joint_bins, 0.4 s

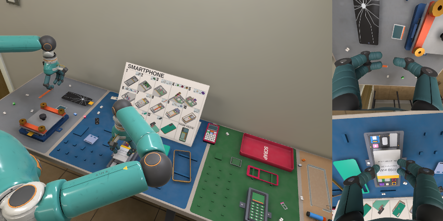R joints 121 62 -84 110 102 -82 -39, 472 -112 69, 0 2 -100, -40 92 2, 38, tips 0 -26 146, 12 29 147, -12 29 147. L joints 123 101 -92 103 105 -90 54, 461 421 109, -5 3 -100, -89 -45 3, 21, tips 0 20 129, 12 -18 130, -12 -18 130. Torso joints 377. Base. Camera 58 -652 881, 59 48 -65, 69 -72 9

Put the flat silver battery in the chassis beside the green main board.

129 129 120 128 126 134 127 48 128 128 128 128 128 128 128 128 128 129 128 128 128 128 127 128 43 128 128 128 128 128 128 128 128 128 127 128 128 128
